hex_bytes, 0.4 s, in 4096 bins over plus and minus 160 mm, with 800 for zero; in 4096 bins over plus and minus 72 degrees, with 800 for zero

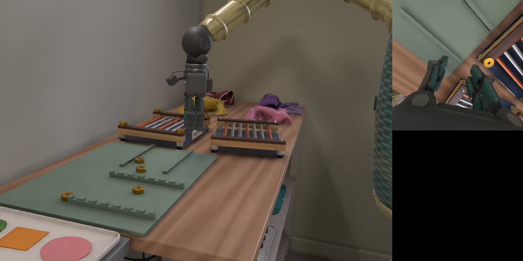R 4 261 1135, 0 100 0, -11 0 99, 51. Base. Camera 366, 1 24 97, 100 -5 0

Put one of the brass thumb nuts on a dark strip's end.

BAB4187F87FA7F779B8A8800800800
